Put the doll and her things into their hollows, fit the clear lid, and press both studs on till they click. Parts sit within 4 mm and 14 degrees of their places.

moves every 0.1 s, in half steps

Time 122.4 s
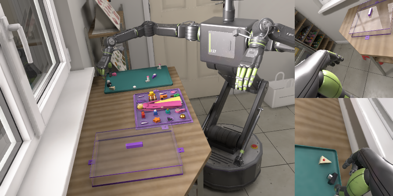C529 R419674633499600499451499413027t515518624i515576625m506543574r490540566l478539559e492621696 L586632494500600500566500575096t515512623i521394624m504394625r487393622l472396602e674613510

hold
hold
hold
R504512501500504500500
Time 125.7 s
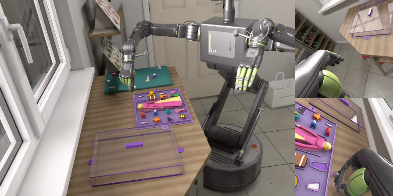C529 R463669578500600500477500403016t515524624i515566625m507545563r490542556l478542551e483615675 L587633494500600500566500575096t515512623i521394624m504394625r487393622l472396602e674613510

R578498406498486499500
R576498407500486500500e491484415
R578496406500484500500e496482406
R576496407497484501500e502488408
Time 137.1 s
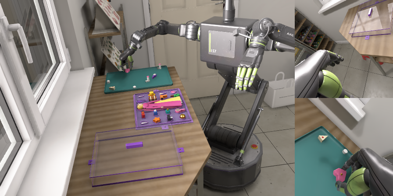C529 R451671650499600499404499473015t515526624i515567625m507544563r490542556l478541551e517629721 L587632494500600500566500575096t515512623i521394624m504394625r487393622l472396602e674613510

R539498465500440500500e518512510
R539498465498440499500e513508506
R539498465500438500500e507500504
R541500465500438500500e502502501
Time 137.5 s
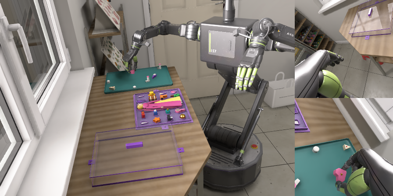C529 R460671643499600499426499433015t515526624i515567625m507544563r490542556l478541551e520630723 L587632494500600500566500575096t515512623i521394624m504394625r487393622l472396602e674613510

R542498463500438500500e495502496
R539498465500440500500e488502492
R539500465500440500500
R541500465500440500500
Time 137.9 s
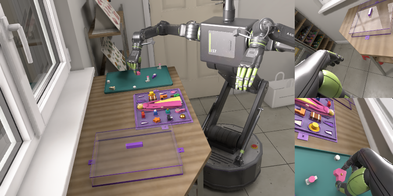C529 R468671635499600499463499407015t515526624i515567625m507544563r490542556l478541551e517630722 L587632494500600500566500575096t515512623i521394624m504394625r487393622l472396602e674613510

R539498465501440498500
R539498465501440498500
R541500465500440500500
R541500465500438500500
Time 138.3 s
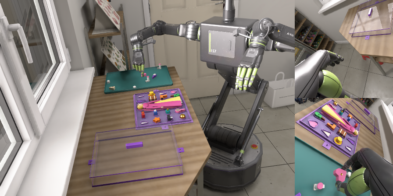C529 R477671627499600499508499400015t515526624i515567625m507544563r490542556l478541551e511628717 L587632494500600500566500575096t515512623i521394624m504394625r487393622l472396602e674613510

R541498465500438500500
R539498465500440500500
R539498465500440500500
R541498465500440500500
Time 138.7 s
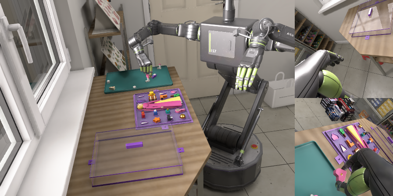C529 R486671620499600499552500414015t515526624i515567625m507544563r490542556l478541551e501624709 L587632494500600500566500575096t515512623i521394624m504394625r487393622l472396602e674613510

R541498465500440500500
R541500465500440500500
R539498465500440500500
R539498465500440500500e462474430
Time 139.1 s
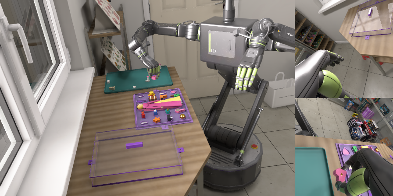C529 R495671612499600499584500446015t515526624i515567625m507544563r490542556l478541551e492620696 L587632494500600500566500575096t515512623i521394624m504394625r487393622l472396602e674613510

R542498463500440500500e463472422
R539498465500442500500e469476424
R541498465501440498500e471482416
R543498466501438498500e476480414
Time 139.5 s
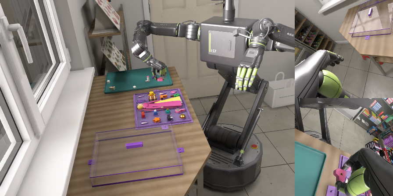C529 R503671604500600499599500489015t515526624i515567625m507544563r490542556l478541551e484614679 L587632494500600500566500575096t515512623i521394624m504394625r487393622l472396602e674613510

R541498465500440500500
R541498465498440499500
R541498465498440499500
R541498467500440500500
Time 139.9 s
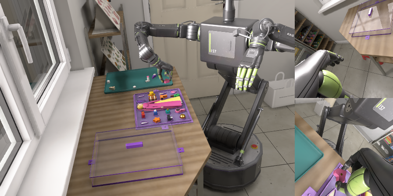C529 R512671596500600499594500534015t515526624i515567625m507544563r490542556l478541551e481612659 L587633494500600500566500575096t515512623i521394624m504394625r487393622l472396602e674613510

R541500467499442502500e504490406
R537508470500446500500e508490418
R531520477500456500500
R519536487500474500500
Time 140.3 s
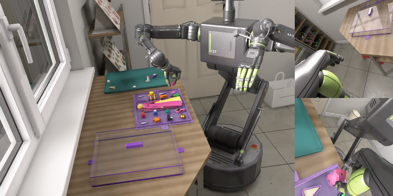C529 R520674590500600500575500566015t515526624i515567625m507544563r490542556l478541551e483611641 L587633494500600500566500575096t515512623i521394624m504394625r487393622l472396602e674614510

R506544496500490500500
R501536503
R499518502
R499506502
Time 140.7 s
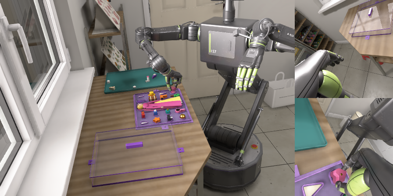C529 R520681589500600500574500567015t515526624i515567625m507544563r490542556l478541551e483615638 L587633494500600500566500575096t515512623i521394624m504394625r487393622l472396602e674613510

hold
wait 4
R501498504
hold
R499500504
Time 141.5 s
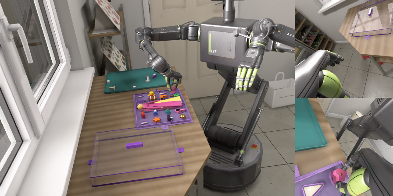C529 R520681590500600500574500567015t515526624i515567625m507544563r490542556l478541551e483615638 L587633494500600500566500575096t515512623i521394624m504394625r487393622l472396602e674613510

hold
hold
R499500502500498500500
R499504502
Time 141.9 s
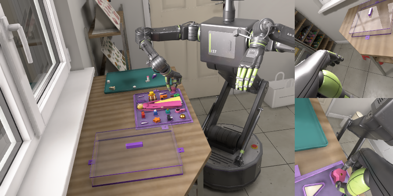C529 R520682590500600500574500568015t515526624i515567625m507544563r490542556l478541551e483615638 L587633494500600500566500575096t515512623i521394624m504394625r487393622l472396602e674613510

R499508502
R501510503
R501510503
R501508503t500509498i501491498
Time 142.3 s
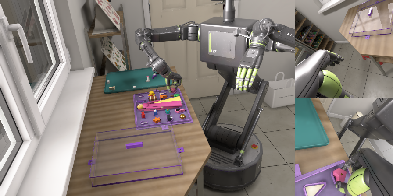C529 R520684590500600500574500568015t515526624i515567625m507544563r490542556l478541551e483616638 L587633494500600500566500575096t515512623i521394624m504394625r487393622l472396602e674613510

Rt500503499i500497499
R499500502t500499500i500501500
Rt500497500i500503500
Rt500495500i500505500
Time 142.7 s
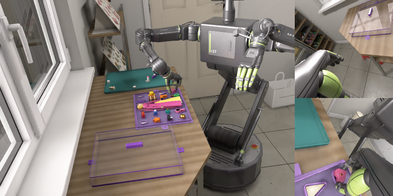C529 R520684590500600500573500568019t514524624i515570625m507544563r490542556l478541551e483617638 L587633494500600500566500575096t515512623i521394624m504394625r487393622l472396602e674613510

hold
Rm500499504r500498502l500499502
Rm500499507r500498506l500499503
Rt501500500m500499507r500499505
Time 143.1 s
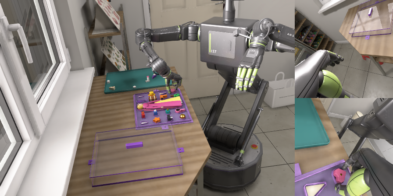C529 R520684590500600500574500568023t514520624i515573625m507543568r490540560l478540554e483617638 L587633494500600500566500575096t515512623i521394624m504394625r487393622l472396602e674613510

R499488502m500500506r500500503l501499505e501490496
R501474503m500500504r500500502e501480503
R501454503r500500502l501499504
R501438503m500500502r500500502l500500502
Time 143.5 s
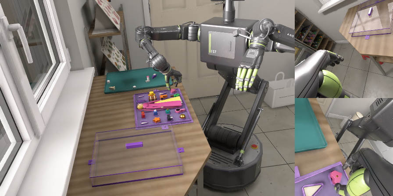C529 R520677590500600500573500568023t515520624i515574625m507543573r490540563l479539558e483614639 L587633494500600500566500575096t515512623i521394624m504394625r487393622l472396602e674614510

R499428502r500500502
R499436502r500500502l500500501
R501450503r500500502e503474503
R501466503
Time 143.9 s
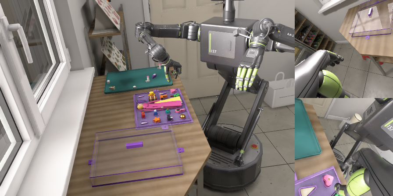C529 R520665590500600500573500568023t515520624i515574625m507543574r490540565l479539560e483608640 L587632494500600500566500575096t515512623i521394624m504394625r487393622l472396602e674613510

R499482502
R499494502
hold
hold
hold
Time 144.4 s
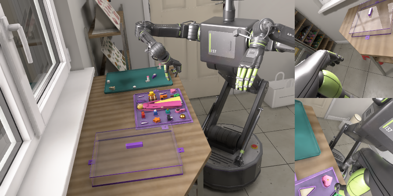C529 R520664590500600500573500568023t515520624i515574625m507543574r490540566l479539560e483607640 L587633494500600500566500575096t515512623i521394624m504394625r487393622l472396602e674613510

B503504498
B509512494
B516521489
B523528485
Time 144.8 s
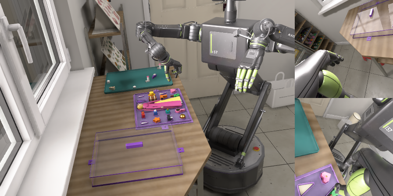C529 R520664585500600499575500566023t515520624i515574625m507543574r490540566l479539560e485607637 L585632488500600500568500573096t515512623i521394624m504394625r487393622l472396602e673613503

B528535482
B533541479
B537546476
B540549474
